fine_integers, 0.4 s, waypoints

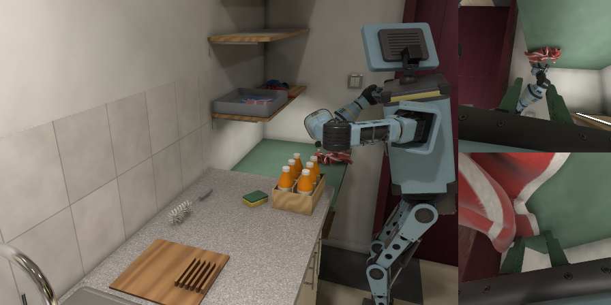R 348 -523 818, -29 -50 -82, 91 -41 -7, 34. L 367 43 1088, -6 -79 -61, 98 -16 11, 40. Base. Camera 96 1740 1659, 39 -85 -36, -91 -41 -2
34842,-52307,81780,23002,15257,-7879,3432,36739,4273,108822,18341,14750,-7960,3963,0,0,0

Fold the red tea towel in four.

34842,-52307,81580,22944,15218,-7955,3714,36769,4242,108851,18435,14720,-7950,3963,-54,3,-1
